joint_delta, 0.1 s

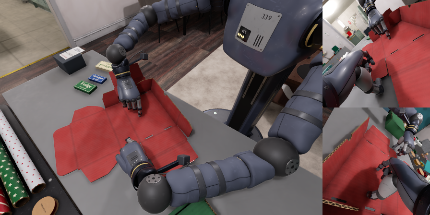R joints 66 43 -75 90 98 -59 -47, 544 -120 17, 1 0 -100, 9 100 1, 48, tips 15 4 124, 15 90 126, 7 44 70, -10 41 62, -21 39 56. L joints 48 16 -28 59 85 -79 -72, 631 80 9, 3 -34 -94, -9 93 -35, 27, tips 16 -17 107, 16 -75 108, 6 -43 74, -10 -40 66, -22 -39 60. Torso joints 590. Base. Camera 644 337 526, -28 -59 -75, -88 47 -5

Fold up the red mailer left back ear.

R486498496484501505482503t500499500i500501500m500500502r500500501l500500501 L504494513511515496513498t501498499i500500500m500500501l500500500 T499 B500500500
